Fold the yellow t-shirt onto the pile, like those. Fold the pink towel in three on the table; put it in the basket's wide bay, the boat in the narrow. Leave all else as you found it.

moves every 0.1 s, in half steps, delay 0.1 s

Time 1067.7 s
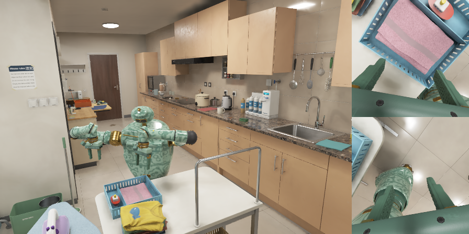C513 R352658618501600500403501525060e300624664 L444659581492599491421499561090e519613588

L586490545508468495500
L583492543508470495500
L581494541508472495503e564484553
L573494538508474495500
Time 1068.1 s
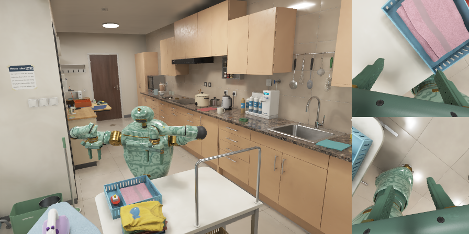C513 R352658618501600500403501525060e300624664 L462657590496600494409499541094e535609598

L568496535506476497500
L562498531506480497500
L556498530506482497503
L547498525504486496500
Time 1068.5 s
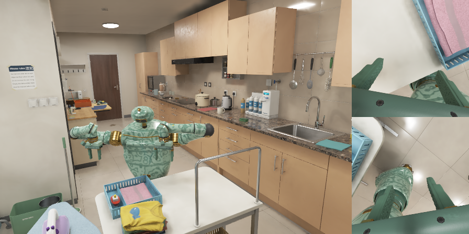C513 R352658618501600500403500525060e300624664 L476656598498600498403499525097e548609609

L538498520504488498500
L525500511504492498500
L511500505
hold
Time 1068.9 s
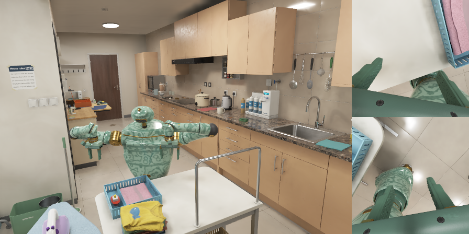C513 R352658618500600500403500525060e300624664 L485656602500600500401500516100e555611615

hold
hold
hold
hold
